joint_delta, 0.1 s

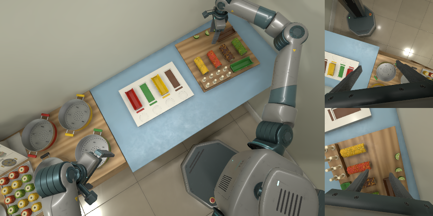R joints 121 72 -120 75 -80 92 -36, 557 -664 138, 1 1 -100, 60 -80 0, 76. L joints 140 36 -118 85 -52 98 -138, 587 265 387, 0 0 -100, 0 100 0, 128. Torso joints 617. Base. Camera 378 58 1086, 19 -18 -96, -83 -55 -7

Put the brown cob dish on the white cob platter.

R496519480388491497240500 L500500500499500500499500 B500500500
